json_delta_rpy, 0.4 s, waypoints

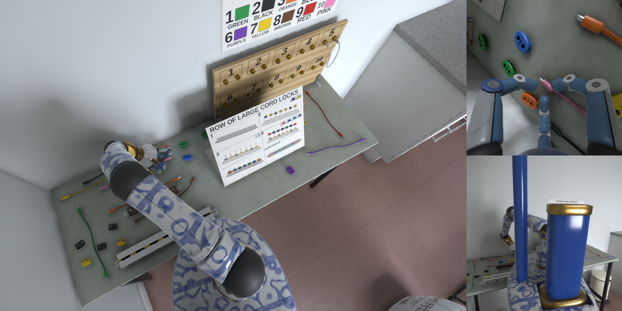R 571 157 19, 11 -53 -84, -16 82 -54, 25, tips 0 -20 133, 18 10 132, -17 10 132. Base. Camera 86 42 1016, 38 -16 -91, -30 -95 4

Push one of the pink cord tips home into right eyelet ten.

{"arm": {"position": {"x": 0.4, "y": -2.5, "z": -11.9}, "rotation": {"roll": -0.1, "pitch": -0.2, "yaw": 0.1}, "grip": 0.18, "thumb": {"thumb_x": 0.0, "thumb_y": -0.2, "thumb_z": 0.1}, "index": {"index_x": 0.2, "index_y": 0.2, "index_z": 0.1}, "middle": {"middle_x": -0.2, "middle_y": 0.2, "middle_z": 0.1}}, "base": {"forward": -0.1, "left": 0.4, "turn_left": 0.0}}
